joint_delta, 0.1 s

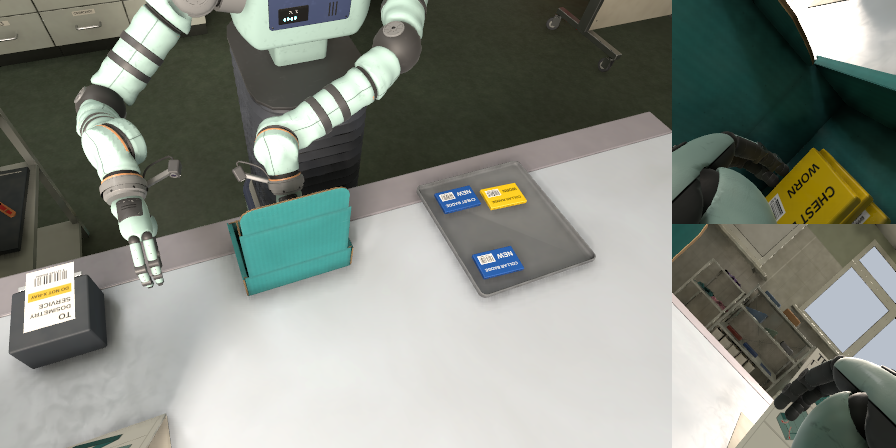R joints 25 53 7 104 53 -58 34, 610 -413 949, 53 0 -85, 85 0 53, 43, tips 13 12 104, 18 67 105, 3 68 105. L joints 99 -4 -90 53 77 -81 114, 539 -187 812, 0 0 -100, -100 0 0, 67, tips 12 1 104, 18 -79 105, 4 -79 105. Torso joints 195. Base. Camera 1017 -295 1541, -55 23 -81, 35 94 3

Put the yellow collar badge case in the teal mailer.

R500500500500500500500501t500500500i500500500m500500500 L510510508517510485505501t500501500i500499500m500500500 B500500500
